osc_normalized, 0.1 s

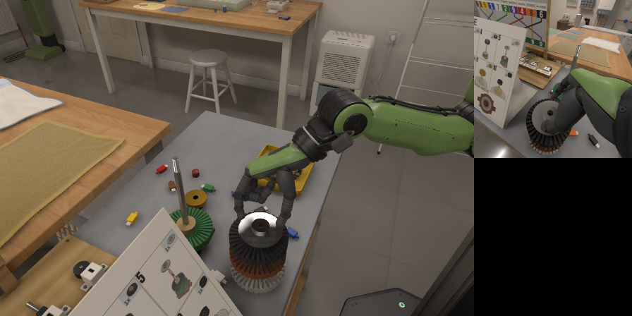R 491 -109 156, 23 40 -89, 89 -45 3, 35, tips 15 12 124, 15 81 125, 7 44 74, -10 40 66. Camera 604 251 594, -15 -76 -63, -98 21 -1

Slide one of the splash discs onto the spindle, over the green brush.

[0.000, 0.000, -0.021, 0.000, 0.000, 0.000, 0.32, 0.000, 0.018, 0.000, 0.000, -0.019, 0.000, 0.000, 0.000, 0.000, 0.000, 0.000, 0.000]
